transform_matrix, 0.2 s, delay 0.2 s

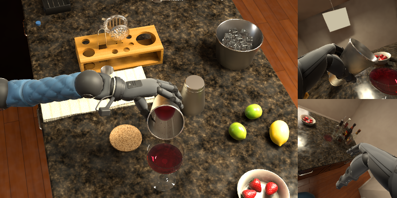R 425 80 369, 0 0 -100, 100 0 0, 96, tips 17 -13 122, 29 106 124, 6 107 125, -18 107 121. L 512 599 183, 58 14 -80, -52 -69 -51, 74, tips 16 -3 126, 28 -93 126, 6 -93 126, -17 -92 122. Camera 818 -95 1170, -29 56 -78, 87 49 4
right matrix: 0.000 1.000 -0.002 0.425 1.000 0.000 -0.001 0.080 -0.001 -0.002 -1.000 0.369; gripper: 0.096; thumb: 0.017 -0.013 0.122; index: 0.029 0.106 0.124; middle: 0.006 0.107 0.125; ring: -0.018 0.107 0.121
left matrix: 0.621 -0.523 0.584 0.512 -0.713 -0.686 0.144 0.599 0.325 -0.506 -0.799 0.183; gripper: 0.074; thumb: 0.016 -0.003 0.126; index: 0.028 -0.093 0.126; middle: 0.006 -0.093 0.126; ring: -0.017 -0.092 0.122

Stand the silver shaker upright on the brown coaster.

right matrix: 0.000 1.000 -0.001 0.425 1.000 0.000 0.000 0.080 0.000 -0.001 -1.000 0.369
left matrix: 0.649 -0.384 0.657 0.491 -0.573 -0.815 0.090 0.594 0.500 -0.435 -0.749 0.174; gripper: 0.058; thumb: 0.018 -0.025 0.127; index: 0.030 -0.075 0.127; middle: 0.004 -0.087 0.126; ring: -0.018 -0.090 0.121
